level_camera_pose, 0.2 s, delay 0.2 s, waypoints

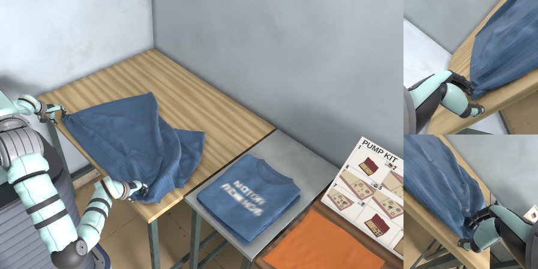R -192 1151 842, 10 99 10, 71 -14 69, 33, tips 13 17 104, 18 62 105, 4 62 105. L -604 1153 1266, 7 99 12, -55 14 -82, 34, tips 13 -15 105, 17 -63 105, 4 -60 105. Base. Camera 1174, 3 69 72, 100 -5 0
R452788461510599510571486569033t500500500i500500500m500500500 L349788567507599512445514418034t500500500i500500500m500500500 B500500500

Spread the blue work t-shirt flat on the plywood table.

R452788461510599510571486569032m500501500 L349788567508599512445515418032t500497500m500499500 B499500500
